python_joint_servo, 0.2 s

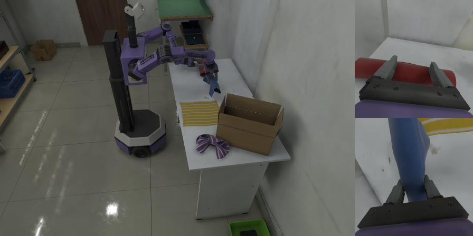R joints 137 23 29 79 119 70 90, 624 -240 119, 21 2 -98, -97 -8 -21, 50. L joints 101 38 59 120 -25 88 88, 596 108 65, 98 -3 -20, -4 -100 0, 85. Torso joints 559. Base. Camera 240 -1696 1102, 6 73 -68, 100 -9 -1
right.servo_j([2.399, 0.410, 0.500, 1.381, 2.070, 1.230, 1.568])
right.gripper.move(0.050)
left.servo_j([1.760, 0.672, 1.022, 2.088, -0.438, 1.540, 1.528])
left.gripper.move(0.085)
torso.move(0.559)
base.move(0.000, 0.000, 0.000)

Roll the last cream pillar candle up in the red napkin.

right.servo_j([2.398, 0.408, 0.500, 1.377, 2.071, 1.233, 1.566])
right.gripper.move(0.040)
left.servo_j([1.739, 0.651, 1.041, 2.008, -0.401, 1.468, 1.546])
